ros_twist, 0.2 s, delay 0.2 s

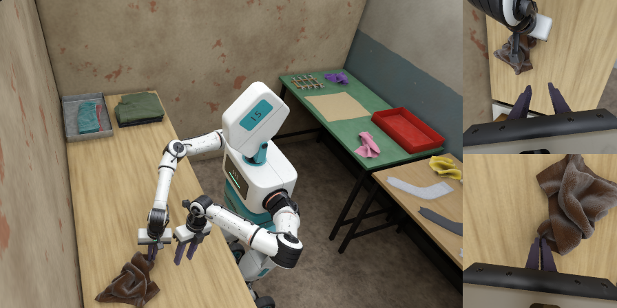R 533 58 815, 12 -3 -99, 96 -26 12, 5. L 456 223 1002, 24 5 -97, -94 -22 -25, 44. Base. Camera 717 876 2134, -39 -64 -66, -89 43 11

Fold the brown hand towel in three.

right_twist: {linear: {x: 0.015, y: -0.004, z: 0.000}, angular: {x: 0.00, y: 0.00, z: 0.00}}
right_gripper: {position: 0.006}
left_twist: {linear: {x: 0.000, y: 0.000, z: 0.000}, angular: {x: 0.00, y: 0.00, z: 0.00}}
left_gripper: {position: 0.044}
cmd_vel: {linear: {x: 0.000, y: 0.000}, angular: {z: 0.00}}
